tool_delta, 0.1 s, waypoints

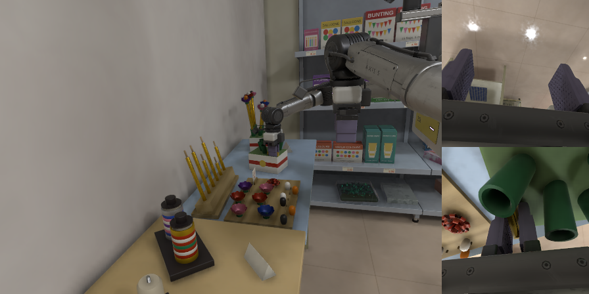R 201 428 1190, 0 100 0, 58 0 82, 12. L 269 184 622, 0 100 0, 34 0 94, 94. Base. Camera 525, -3 30 95, 100 9 0

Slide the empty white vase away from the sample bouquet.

R500499500500500500508 L500500500 B500500500
